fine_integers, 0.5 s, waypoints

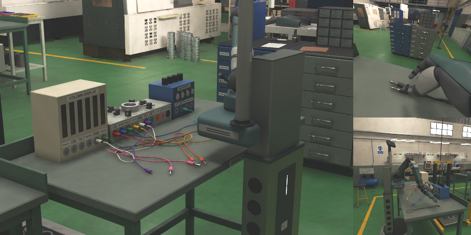R 454 -480 57, 58 -6 -81, 1 -100 8, 10, tips 15 29 124, 15 65 125, 6 44 74. Base. Camera -1111 1775 767, 62 -73 -28, -76 -65 0
45445,-48034,5722,29202,577,9363,1013,1529,2895,12439,1542,6457,12527,582,4358,7377,0,0,0

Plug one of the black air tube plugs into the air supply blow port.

45925,-47191,1015,29138,648,9498,1009,1527,2907,12439,1527,6438,12525,569,4364,7395,2,0,-1
